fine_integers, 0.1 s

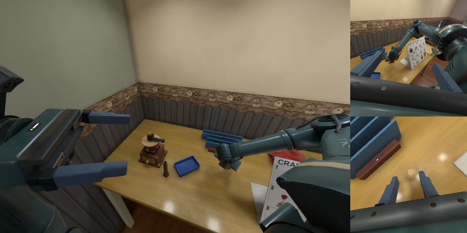R 356 -460 61, 18 -53 -83, -95 -31 -1, 45. L 289 -14 468, -14 -97 -22, -99 15 -2, 110. Base. Camera 111 -36 614, 77 -34 -54, -41 -91 0
35588,-46030,6054,21916,-16012,6808,4482,28947,-1379,46834,12406,-14571,10125,11000,0,0,0

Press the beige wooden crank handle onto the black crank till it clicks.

35535,-46259,5742,21916,-16022,6807,4482,28955,-1383,46827,12409,-14575,10125,11000,2,11,0
